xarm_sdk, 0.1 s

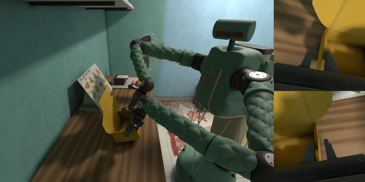R 714 -88 103, 52 -18 -83, -28 -96 4, 29. L 788 143 99, 42 -18 -89, -34 -94 3, 35. Base. Camera 939 815 689, -26 -86 -44, -96 29 0
right.set_servo_cartesian([713.6, -88.3, 102.5, 177.5, -33.4, -14.8])
right.set_gripper_position(221)
left.set_servo_cartesian([788.4, 142.6, 99.0, 178.0, -27.5, -19.1])
left.set_gripper_position(267)
base.move(0.0, 0.0, 0.0)

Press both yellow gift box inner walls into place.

right.set_servo_cartesian([701.2, -87.8, 91.4, 176.4, -33.0, -14.4])
right.set_gripper_position(204)
left.set_servo_cartesian([778.8, 150.9, 88.5, 179.2, -27.3, -19.1])
left.set_gripper_position(250)
base.move(0.0, 0.1, 0.0)
